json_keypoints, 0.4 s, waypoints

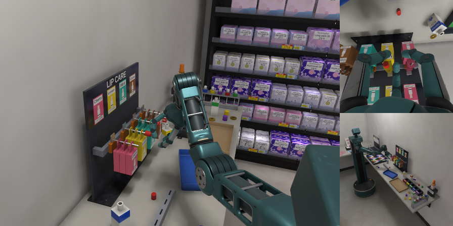R 548 416 239, -4 50 -87, -82 47 31, 30, tips 0 -23 152, 20 12 152, -20 11 152. Base. Camera -241 182 708, 88 23 -41, 28 -96 5
{"arm": {"points": [552.7, 356.3, 343.2, 568.6, 404.4, 231.7, 527.7, 428.0, 247.1], "thumb": [0.0, -23.2, 152.3], "index": [20.2, 11.7, 152.1], "middle": [-19.9, 11.5, 152.0]}, "base": [0.0, 0.0, 0.000]}

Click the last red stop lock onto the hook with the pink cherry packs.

{"arm": {"points": [536.3, 402.5, 303.7, 545.1, 414.5, 182.0, 502.9, 439.0, 191.6], "thumb": [0.0, -23.3, 152.3], "index": [20.3, 11.6, 152.0], "middle": [-19.8, 11.7, 152.0]}}
